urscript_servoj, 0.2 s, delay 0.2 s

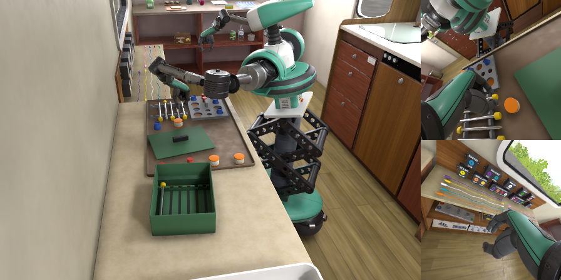R joints 106 66 -73 112 76 -77 37, 558 -233 179, 0 1 -100, 99 17 0, 30, tips 15 25 124, 24 69 125, 7 69 125, -10 40 66, -21 39 60. L joints -39 105 54 100 131 -99 -107, 413 344 96, 3 5 -100, 65 76 6, 5, tips 15 -32 124, 16 -61 126, 7 -44 74, -10 -40 66, -22 -39 59. Torso joints 153. Base. Camera -277 1524 779, 35 -77 -54, -91 -42 0
servoj([1.8514, 1.1527, -1.2721, 1.9561, 1.3279, -1.3423, 0.6413]) # right
rq_move(177) # right
set_thumb([0.015, 0.025, 0.124]) # right
set_index([0.024, 0.069, 0.125]) # right
set_middle([0.007, 0.069, 0.125]) # right
set_ring([-0.010, 0.040, 0.066]) # right
set_little([-0.021, 0.039, 0.060]) # right
servoj([-0.6843, 1.8319, 0.9366, 1.7378, 2.2778, -1.7249, -1.8658]) # left
rq_move(242) # left
set_thumb([0.015, -0.032, 0.124]) # left
set_index([0.016, -0.061, 0.126]) # left
set_middle([0.007, -0.044, 0.074]) # left
set_ring([-0.010, -0.040, 0.066]) # left
set_little([-0.022, -0.039, 0.059]) # left
set_torso([0.153])
set_base([0.000, 0.000, 0.0000])

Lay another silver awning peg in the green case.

servoj([1.8479, 1.1533, -1.2740, 1.9563, 1.3268, -1.3386, 0.6417]) # right
rq_move(176) # right
set_thumb([0.015, 0.024, 0.124]) # right
servoj([-0.8992, 2.1470, 0.9972, 1.6195, 2.3713, -1.6432, -2.0461]) # left
set_index([0.015, -0.061, 0.126]) # left
set_middle([0.006, -0.043, 0.074]) # left
set_little([-0.022, -0.039, 0.060]) # left
set_torso([0.154])
set_base([0.000, 0.000, -0.0002])
